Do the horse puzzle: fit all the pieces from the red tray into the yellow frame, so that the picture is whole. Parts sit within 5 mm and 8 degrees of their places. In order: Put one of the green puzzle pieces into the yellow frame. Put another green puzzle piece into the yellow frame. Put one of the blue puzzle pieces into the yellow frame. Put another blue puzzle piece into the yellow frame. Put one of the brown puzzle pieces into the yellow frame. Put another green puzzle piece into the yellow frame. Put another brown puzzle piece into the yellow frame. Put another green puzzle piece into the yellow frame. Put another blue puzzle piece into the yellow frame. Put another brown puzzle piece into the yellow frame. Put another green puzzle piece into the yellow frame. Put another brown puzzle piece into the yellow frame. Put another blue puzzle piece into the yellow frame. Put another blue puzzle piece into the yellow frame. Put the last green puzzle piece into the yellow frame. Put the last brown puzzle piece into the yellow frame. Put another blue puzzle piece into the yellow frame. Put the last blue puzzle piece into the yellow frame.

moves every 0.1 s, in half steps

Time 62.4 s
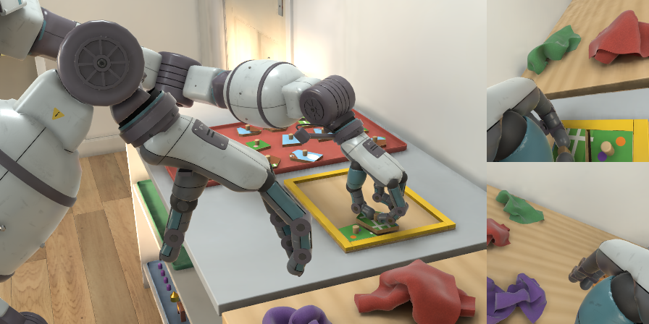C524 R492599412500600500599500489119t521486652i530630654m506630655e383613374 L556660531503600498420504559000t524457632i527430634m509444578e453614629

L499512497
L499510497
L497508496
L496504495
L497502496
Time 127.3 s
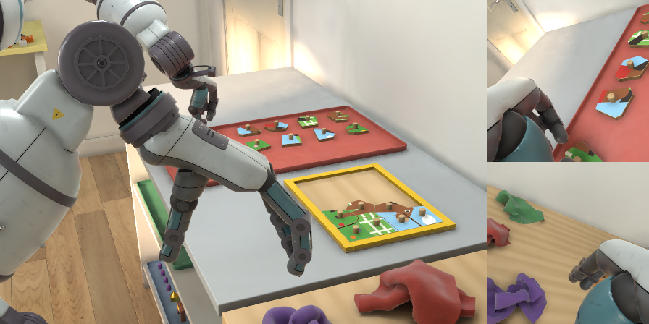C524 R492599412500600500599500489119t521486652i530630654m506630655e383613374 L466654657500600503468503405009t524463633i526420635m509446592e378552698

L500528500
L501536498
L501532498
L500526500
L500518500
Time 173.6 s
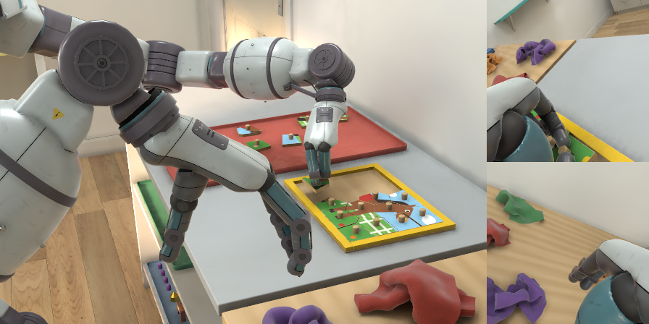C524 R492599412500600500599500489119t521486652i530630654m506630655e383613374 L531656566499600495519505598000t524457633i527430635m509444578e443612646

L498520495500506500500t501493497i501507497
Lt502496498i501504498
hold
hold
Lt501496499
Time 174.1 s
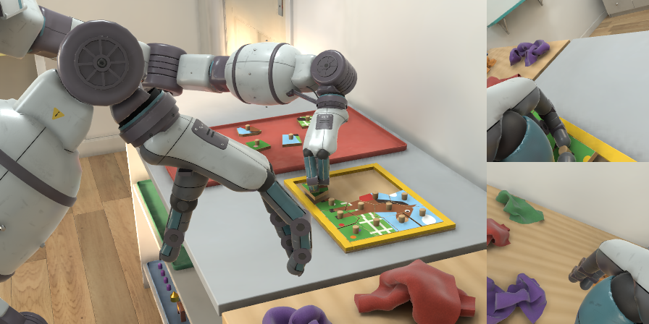C524 R492599412500600500599500489119t521486652i530630654m506630655e383613374 L531658565499600495522506597000t525457633i527429635m509444578e444613645

hold
L500502500502500501500
L500506500502502501500
L501508498502504501500
L500510500
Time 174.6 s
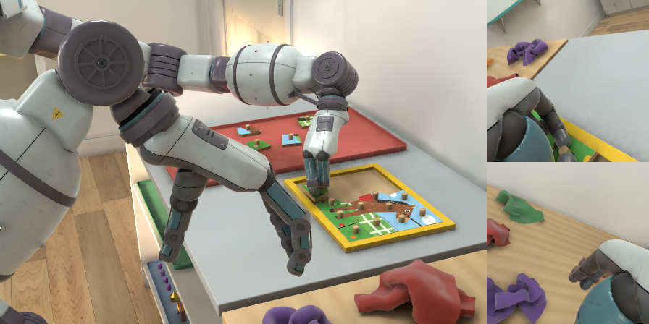C524 R492599412500600500599500489119t521486652i530630654m506630655e383613374 L531660565498600496523505597000t525457634i527429635m509444578e444613644

L500512500
L498512499
L498510495
L500506491
L500504491
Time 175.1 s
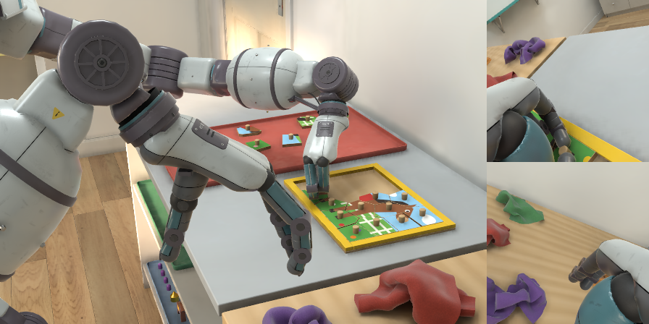C524 R492599412500600500599500489119t521486652i530630654m506630655e383613374 L530662564498600496523504597000t525457633i527430635m509444578e444614643

Lt501494498i501505498
Lt501493497i501506497
Lt501492497i501507497
Lt501491496i501507496
Lt500496498i500504498
Lt500500501i501500500
Lt500501500i500499500
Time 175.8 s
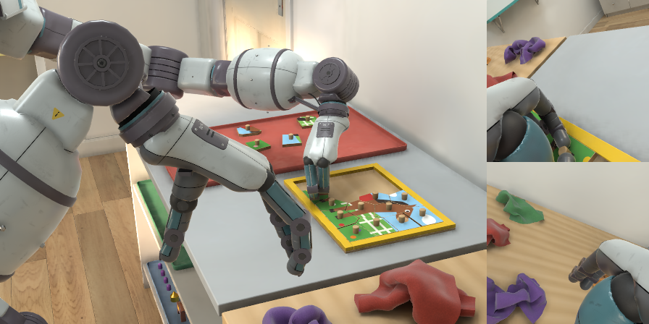C524 R492599412500600500599500489119t521486652i530630654m506630655e383613374 L531662564498600496523504597000t525458633i527430635m509444578e444614643

hold
L498500499t501501500i500499500
L498496499t501501500i500498500
L500486500t501505501i500494500m500500501
L500478500t500507500i499492500m500501506
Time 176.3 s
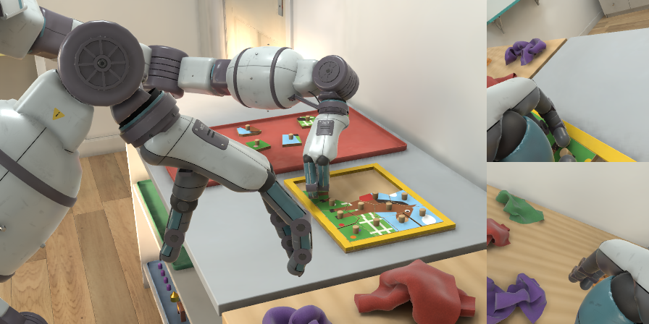C524 R492599412500600500599500489119t521486652i530630654m506630655e383613374 L530661564498600496523504597004t525461633i527427635m509444578e445614643

L502470505501494498500t499504500m500502509
L503464515500488500500t499500499i499497500m500502509e494480524
L507466529500480500500t499498500m500500507
L509478542500470500500m500499506
L510490549500462500500
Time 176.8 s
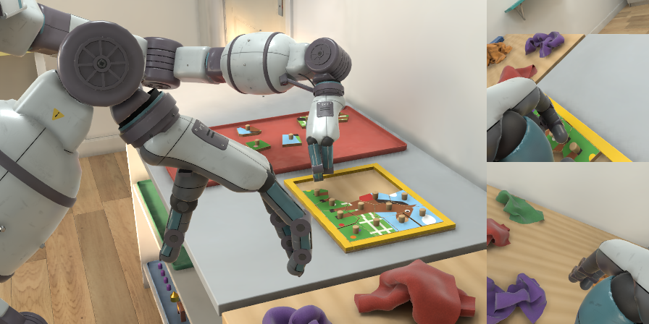C524 R492599412500600500599500489119t521486652i530630654m506630655e383613374 L532653571499600497504503600010t524463633i526421635m509446591e442610650

L510496551500460500500
L510498551500462500500m500500501
L510500551498462499500
L509500550498462499500
L509500550500462500500
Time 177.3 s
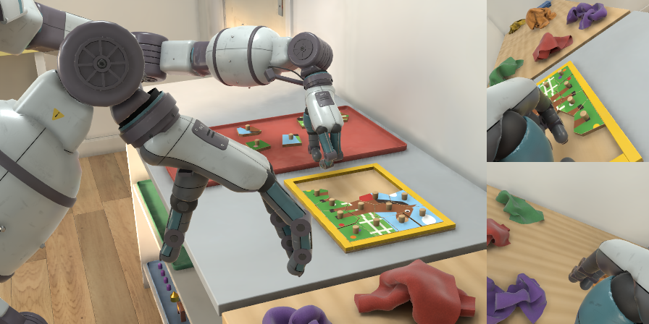C524 R492599412500600500599500489119t521486652i530630654m506630655e383613374 L535652583500600496472504596009t524463633i526421635m509446593e431609661

L510500551500462500500
L510500551501462498500
L510500549501462498500e466482536
L511500550501462498500e468480533
L510500551501462498500e470482529
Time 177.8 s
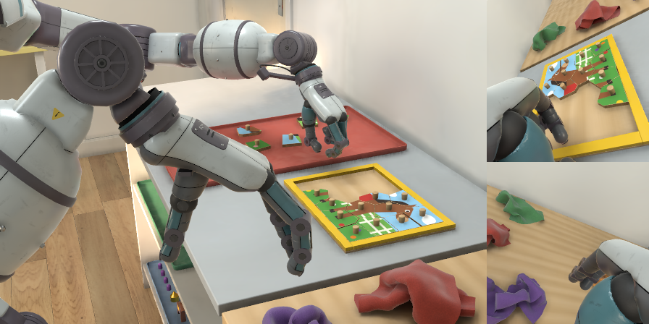C524 R492599412500600500599500489119t521486652i530630654m506630655e383613374 L538652598501600497437503577009t524463633i526421635m509446593e423605670

L510500551500462500500
L509500550500462500500
L510500551501462498500
L509500550501462498500
L510498549501462498500
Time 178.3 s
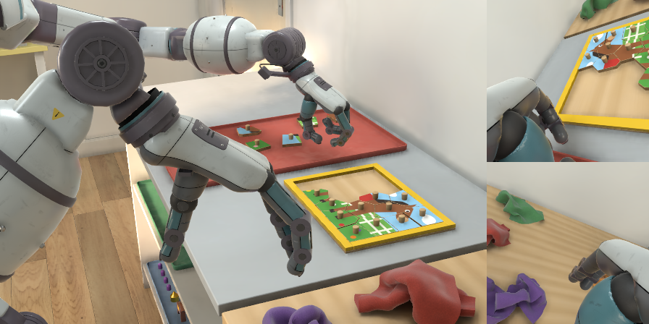C524 R492599412500600500599500489119t521486652i530630654m506630655e383613374 L541652612502600498413503550009t524463633i526421635m509446593e416601676

L511500550501462498500
L511502550500462500500
L510500551500460500500
L510498551503460499500
L509500550503462499500
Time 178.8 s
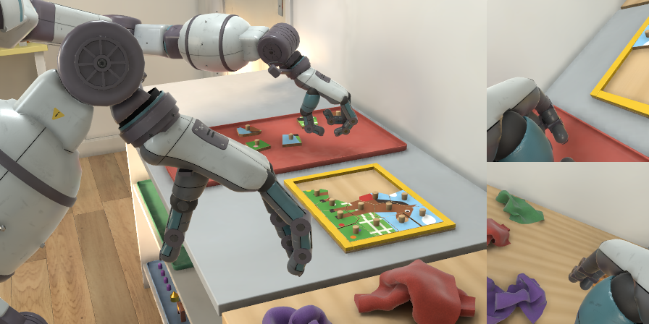C524 R492599412500600500599500489119t521486652i530630654m506630655e383613374 L544652626502600499401503515009t524463633i526421635m509446593e412600678

L510502549503462499500
L510500549502462501500
L511500550500462500500e503498499
L511500550503462499500
L510500549503462499500
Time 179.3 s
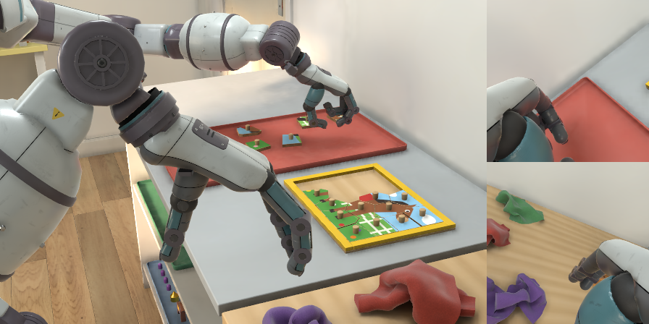C524 R492599412500600500599500489119t521486652i530630654m506630655e383612374 L547652639503600500402503479009t524463633i526421635m509446593e412600678

L510500549502462501500
L510502549502462501500
L511502550502462501500
L511502550502460501500
L511500550502460501500
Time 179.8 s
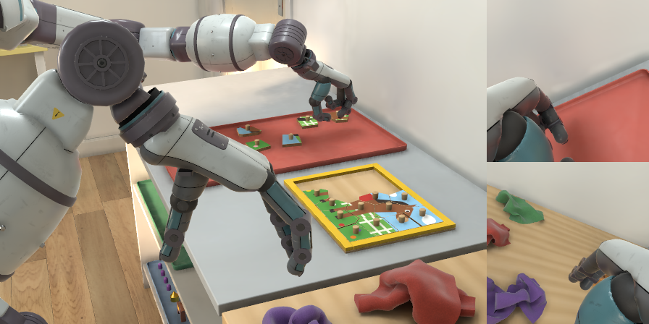C524 R492599412500600500599500489119t521486652i530630654m506630655e383612374 L549652652502600500414502449009t524463633i526421635m509446593e415603676

L510500549502462501500
L510500549502462501500e524502486
L510502549502462501500
L510502549502462501500
L511500550502462501500
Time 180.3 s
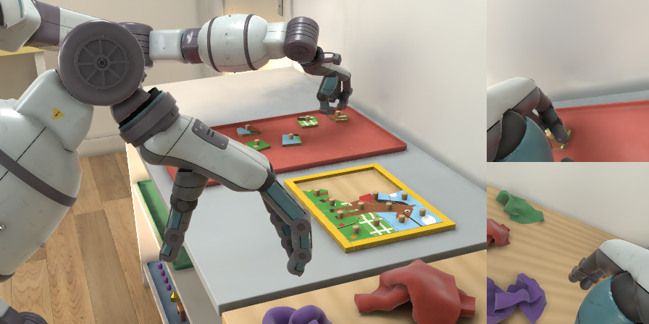C524 R492599412500600500599500489119t521486652i530630654m506630655e383613374 L553652667502600501441502419009t524463633i526421635m509446593e421604671

L510502549504462502500
L510500549504462502500
L511502547502462501500
L511502550502460501500
L510504544502464501500
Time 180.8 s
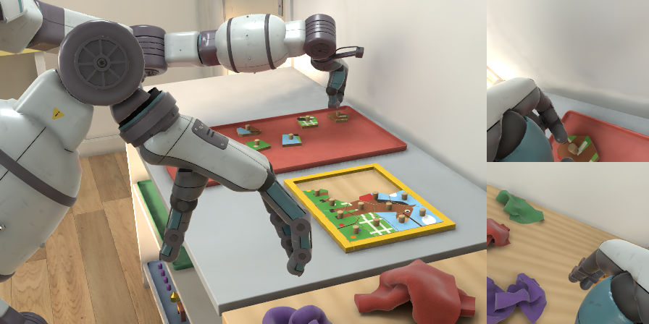C524 R492599412500600500599500489119t521486652i530630654m506630655e383613374 L556653681501600502474502404009t524463633i526421635m509446593e431605663

L508506536502470501500
L505504523502480501500
L503502511
hold
L498502499502500501500
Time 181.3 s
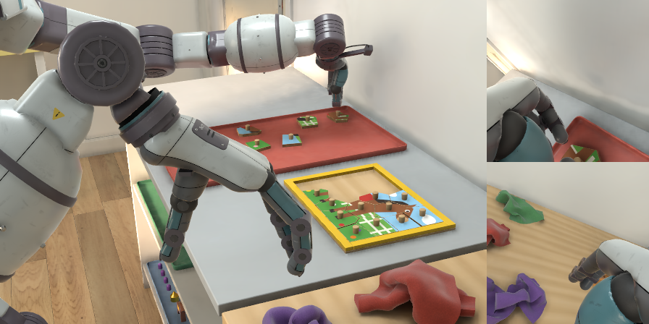C524 R492599412500600500599500489119t521486652i530630654m506630655e383613374 L557653685501600502485503401009t524463633i526421635m509446593e436605659

hold
L501508498
L500522500
L500534500e500506496
L500534500e500506496
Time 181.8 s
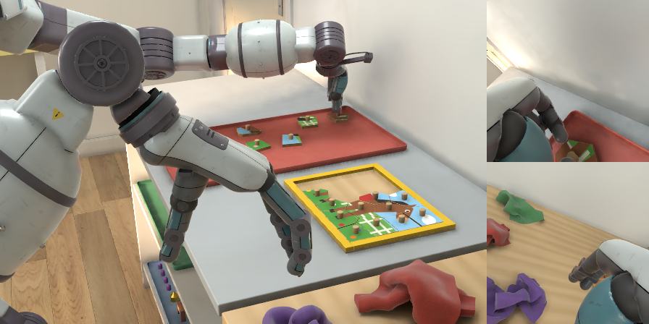C524 R492599412500600500599500489119t521486652i530630654m506630655e383613374 L557658685500600503485503401009t524463633i526421635m509446593e436606658

L500528500e500506496
L500522500
L501514498
hold
L500502500500498500500
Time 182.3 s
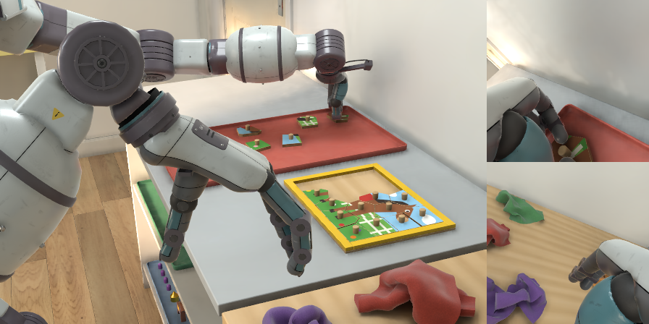C524 R492599412500600500599500489119t521486652i530630654m506630655e383612374 L557662685500600503485503401009t524463633i526421635m509446593e436607657

hold
hold
Lt500497500i500503500
Lt500496500i500505500
Lt500496500
Lt500497500i500505500
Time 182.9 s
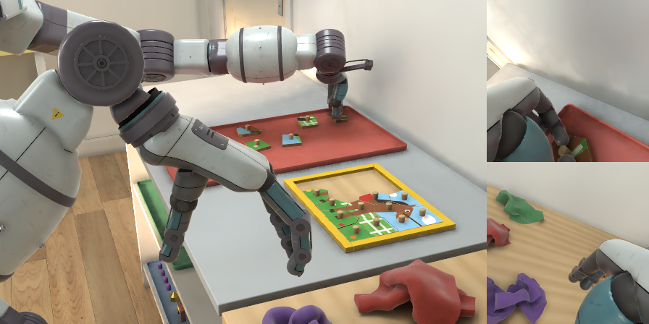C524 R492599412500600500599500489119t521486652i530630654m506630655e383612374 L557662685500600503486503401003t524459633i527425635m509446593e436607657

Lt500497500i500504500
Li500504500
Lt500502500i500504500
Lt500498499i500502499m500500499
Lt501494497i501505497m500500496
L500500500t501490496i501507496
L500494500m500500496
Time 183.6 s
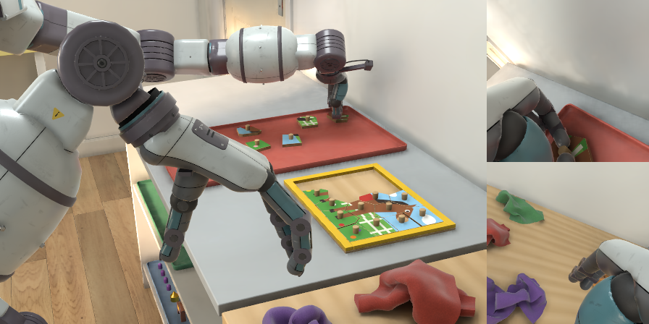C524 R492599412500600500599500489119t521486652i530630654m506630655e383612374 L557662685500600503486503401000t524457632i527429634m509446590e436607657

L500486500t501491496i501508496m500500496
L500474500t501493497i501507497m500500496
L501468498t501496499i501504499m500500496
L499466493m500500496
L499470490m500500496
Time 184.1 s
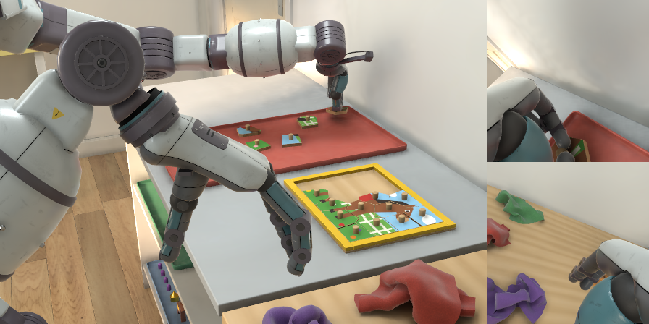C524 R492599412500600500599500489119t521486652i530630654m506630655e383612374 L557657685500600503486503401000t524456633i527430635m509445584e436605658

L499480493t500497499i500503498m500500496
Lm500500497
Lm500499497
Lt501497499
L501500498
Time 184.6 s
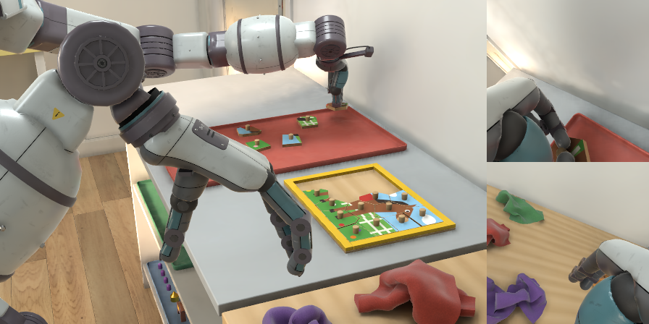C524 R492599412500600500599500489119t521486652i530630654m506630655e383612374 L556653683500600503486503401000t524456633i527430635m509445579e436605658

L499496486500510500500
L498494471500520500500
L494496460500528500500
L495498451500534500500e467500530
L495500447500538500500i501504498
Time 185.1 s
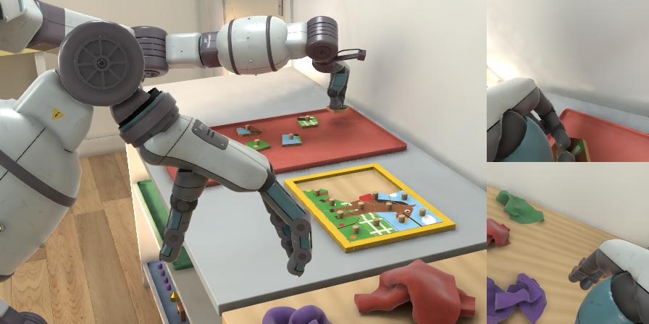C524 R492599412500600500599500489119t521486652i530630654m506630655e383613374 L556653675501600504467504406000t524456633i527430635m509444578e431606663

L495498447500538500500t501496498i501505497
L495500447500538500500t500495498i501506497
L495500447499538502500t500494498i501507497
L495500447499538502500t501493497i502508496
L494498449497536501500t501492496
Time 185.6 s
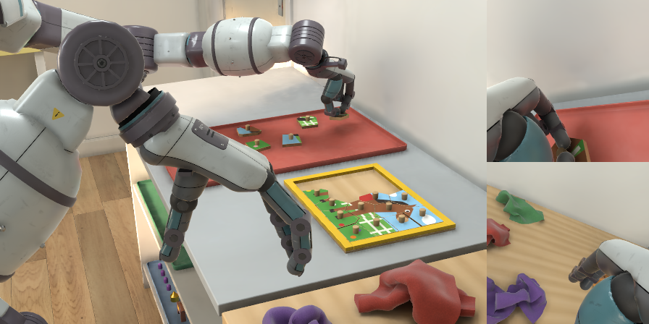C524 R492599412500600500599500489119t521486652i530630654m506630655e383613374 L554652661501600505436504423000t524456633i527430635m509444578e424606668

L494500449497536501500
L495500447498538499500t501490496i501509495e481490517
L495500447500538500500
L495500447499538502500
L495502447499538502500
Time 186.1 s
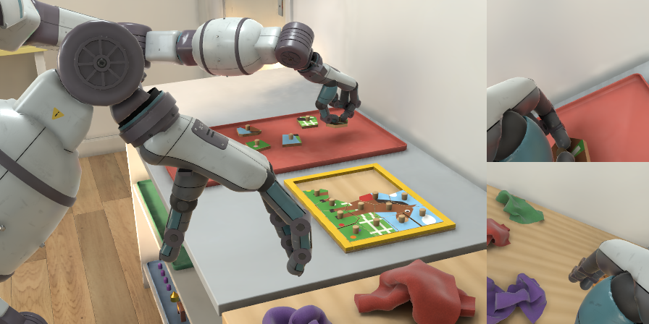C524 R492599412500600500599500489119t521486652i530630654m506630655e383613374 L552653646502600505414504450000t524456633i527430635m509444578e420604672

L497500448497538501500
L495498447497538501500
L494498449499536502500
L494498449499536502500
L497500448499538502500
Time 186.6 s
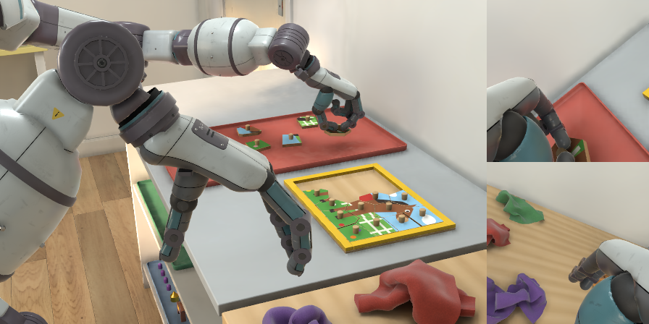C524 R492599412500600500599500489119t521486652i530630654m506630655e383613374 L550653632502600504402502482000t524456633i527430635m509444578e418604673

L497500448499538502500e504492502
L497500448497538501500
L497498448497538501500
L495500447499538502500
L495500447499536502500
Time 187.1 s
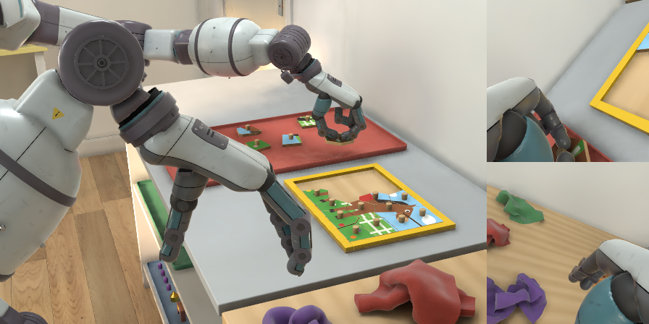C524 R492599412500600500599500489119t521486652i530630654m506630655e383613374 L549653618502600504402501518000t524456633i527430635m509444578e420603672

L495498447499536502500
L495498447499538502500
L497500448499538502500
L497502448498536504500
L495500447500536504500
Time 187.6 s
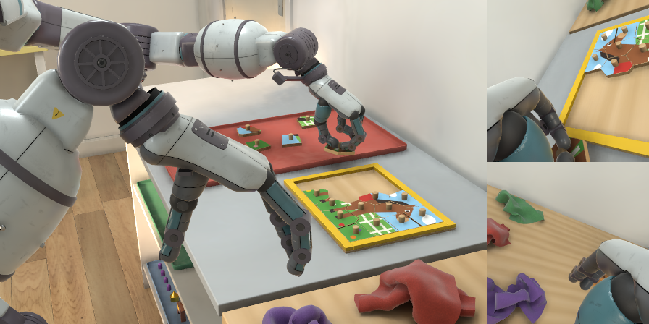C524 R492599412500600500599500489119t521486652i530630654m506630655e383613374 L548653603501600503414500551000t524456633i527430635m509444578e425604668

L495500447501536503500
L495500447499538502500
L495498447498538504500e530502475
L495500447500536504500e532502472
L495502447501536503500e532504467
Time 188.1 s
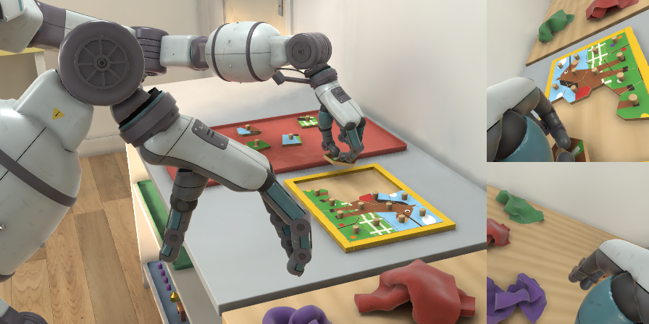C524 R492599412500600500599500489119t521486652i530630654m506630655e383613374 L546653589500600504437498577000t524456633i527430635m509444578e433606662

L496500445501536503500
L495500447500536504500
L495500447500538504500
L495502447500538504500
L495502447500536504500
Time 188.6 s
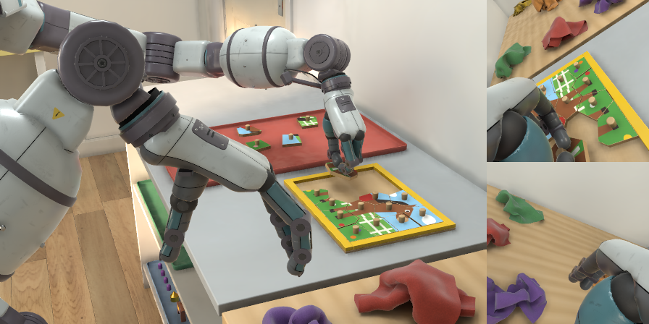C524 R492599412500600500599500489119t521486652i530630654m506630655e383612374 L545653576499600504464496593000t524456633i527430635m509444578e442607651

L494506449501534503500
L495512451499532502500
L497522464499524502500
L499528481501514503500
L498520495
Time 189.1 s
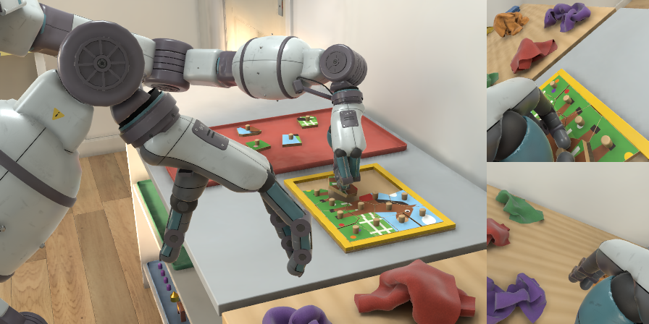C524 R492599412500600500599500489119t521486652i530630654m506630655e383612374 L543657564498600504492496600000t524456633i527430635m509444578e449609641

L499506497
L500500500500500500500
hold
L500500500t502491496i502510494
hold
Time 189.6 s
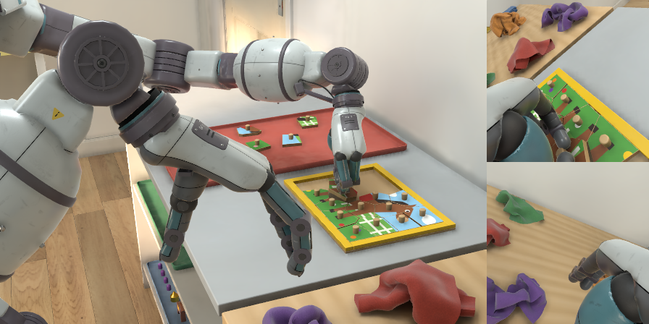C524 R492599412500600500599500489119t521486652i530630654m506630655e383612374 L543658564498600504493496600000t524456633i527430635m509444578e449610640

L498502499501496498500
L498506499504492497500
L497508501503494499500
L500508500
L500508500
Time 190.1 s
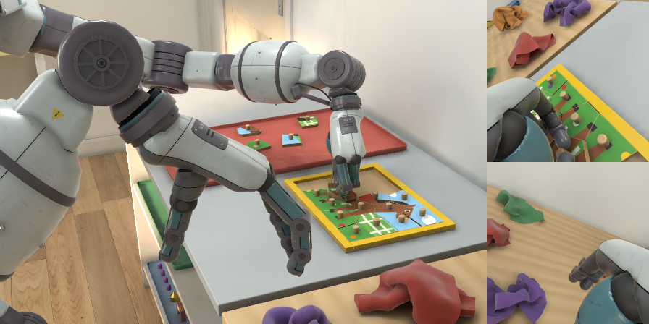C524 R492599412500600500599500489119t521486652i530630654m506630655e383612374 L543660564499600506489494599000t524456633i527430635m509444578e448610641

L501508498
L503504495
L503504490
L504506493496500498500
L503508499490500497500e490506510
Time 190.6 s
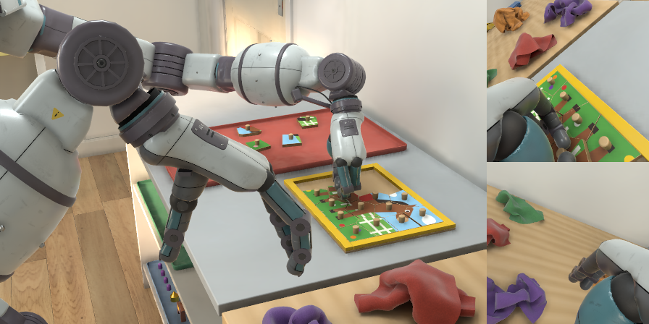C524 R492599412500600500599500489119t521486652i530630654m506630655e383612374 L544660562499600504489496599000t525457633i527430635m509444578e448611640

L500510504486500497500
L498512504486500497500
L497512501490500497500
L496512498495500497500
Lt500493497i501508495
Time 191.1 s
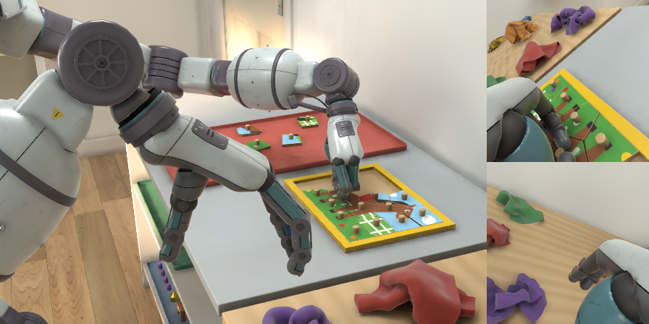C524 R492599412500600500599500489119t521486652i530630654m506630655e383613374 L543662562503600494489506599000t525457633i527430635m509444578e444614643

Lt500494498i501507496
Lt501492497i502508495
Li502509495
Lt500493497i501507496
Lt500498499i500502499
L500504500499498502500t500501500i500499500
Li500499500
L500504500500500500500t500501500i500498500
L500500500t500502500
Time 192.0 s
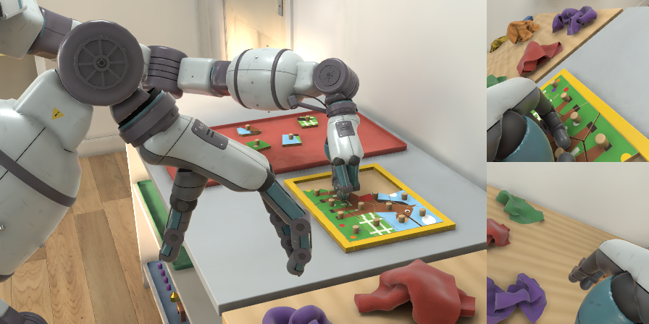C524 R492599412500600500599500489119t521486652i530630654m506630655e383613374 L543662562503600494488507599000t525457633i527429635m509444578e444614643

L499494502t500504501i499497500
L500482500t500508500i499493500m500501504
L497474501t500506500i499493500m500501507
L488466509500496500500t499502500m500500507
L475462520500490500500m500500508
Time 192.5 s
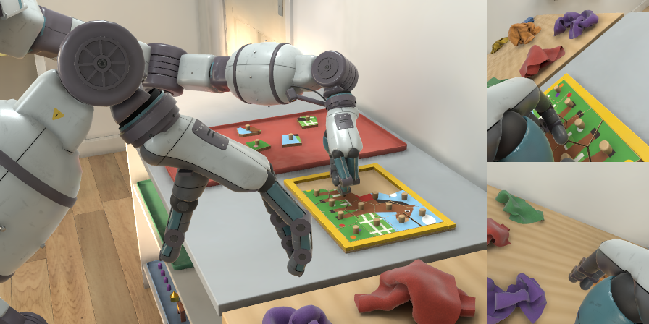C524 R492599412500600500599500489119t521486652i530630654m506630655e383613374 L543658562503600494488506599010t525464633i526422635m509446583e443612645

L453470536501478503500t500499500m500500507
L433484552501470503500m500501506
L421492564499466502500e408478600
L416498566499464502500m500500502
L416500566499464502500
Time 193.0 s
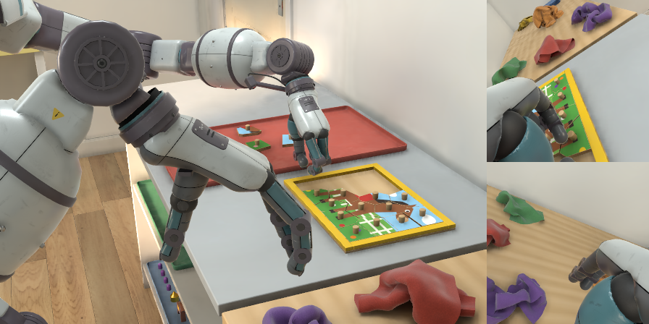C524 R492599412500600500599500489119t521486652i530630654m506630655e383613374 L525652577503600496460505592009t524463633i526421635m509446592e424607668

L415500563499464502500
L417500564499464502500
L417500564499464502500
L417500564501464503500
L420500563501466503500
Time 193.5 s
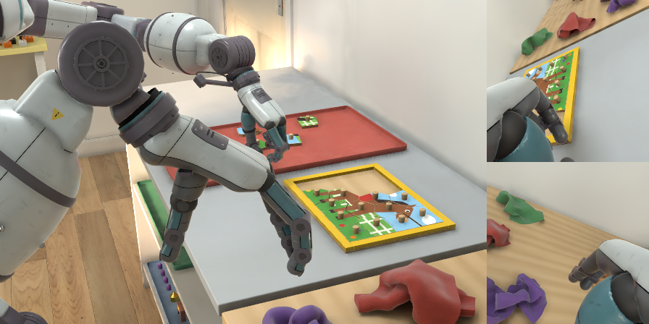C524 R492599412500600501599500489119t521486652i530630654m506630655e383613374 L504653592503600497434504575009t524463633i526421635m509446593e397590689

L429502554501470503500
L438502546501474503500
L454504534499480502500
L470508525500486500500
L484508512
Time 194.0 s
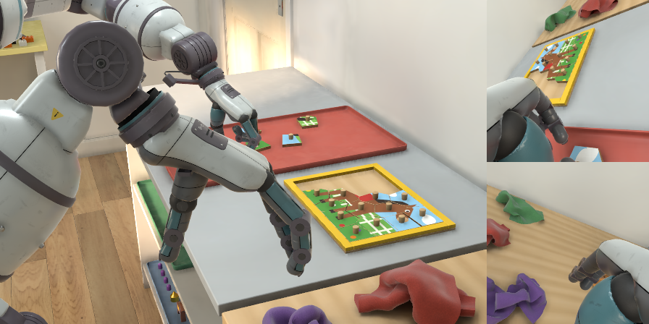C524 R492599412500600500599500489119t521486652i530630654m506630655e383613374 L487653605503600498417503556009t524463633i526421635m509446593e384568696

hold
hold
hold
L500514500
L500530500
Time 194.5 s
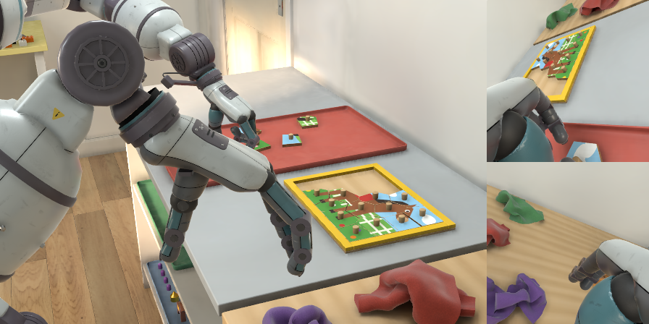C524 R492599412500600500599500489119t521486652i530630654m506630655e383612374 L486655606503600498417503555009t524463633i526421635m509446593e384568697

L500536500
L501532503
L501526503
L500518500
L499510497
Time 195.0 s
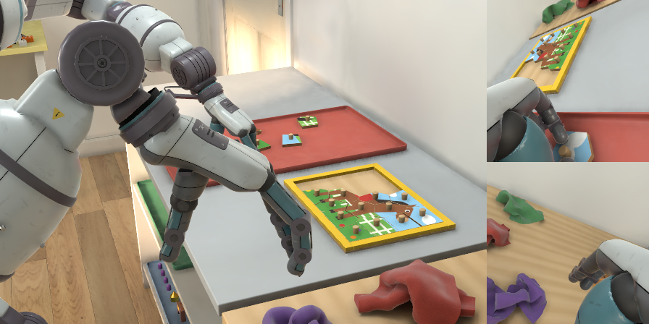C524 R492599412500600500599500489119t521486652i530630654m506630655e383613374 L486663606502600498417503555009t524463633i526421635m509446593e384573696

hold
L500502500i500499501
hold
Lt500499501i500501501
Lt500496501i500504501
L499502502500498500500
Lt500496500i501505500
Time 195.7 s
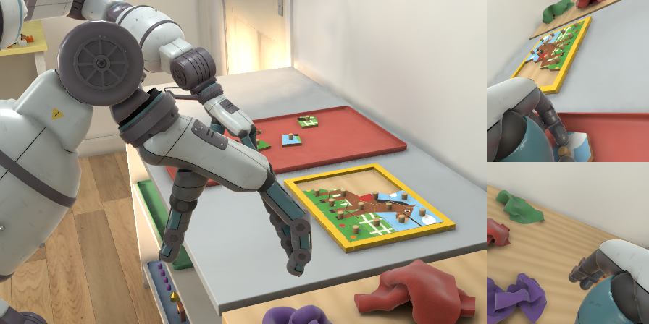C524 R492599412500600500599500489119t521486652i530630654m506630655e383613374 L486663606503600498417503555006t524461633i526423635m509446593e384573696

Lt500497500i501505500
Lt500497500i501505500
Lt500497500i500505500
Lt500500499i500501499
Lt500497498i500504498m500500497
Lt501493496i501507496m500501496
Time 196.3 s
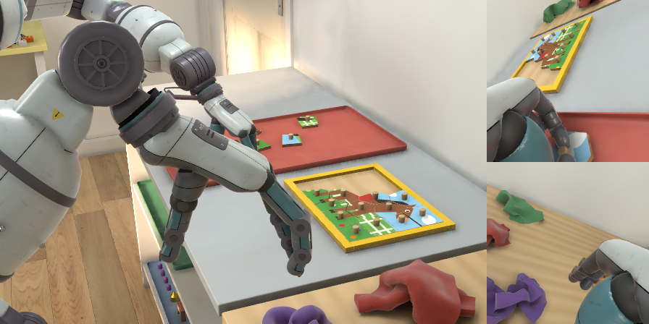C524 R492599412500600500599500489119t521486652i530630654m506630655e383613374 L486663606503600498416503554000t524458633i527429635m509446592e384573696

Lt501492496i501508496
L500494500t501491496i502509496m500500496
L500486500t501491497m500500496
L500476500m500500496
L501468498t501493497i501507497m500500496
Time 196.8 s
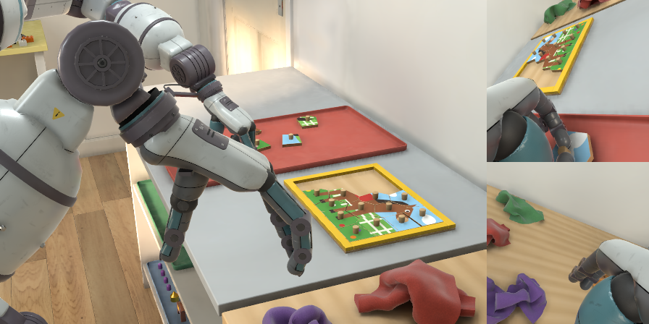C524 R492599412500600500599500489119t521486652i530630654m506630655e383613374 L486661606502600498416503554000t524457632i528430635m509446586e384571696

L506466497t501496498i500504498m500500496
L509470496t501497499i500503499m500500496
L508480498m500500496
Lm500499497
L500500500499500502500
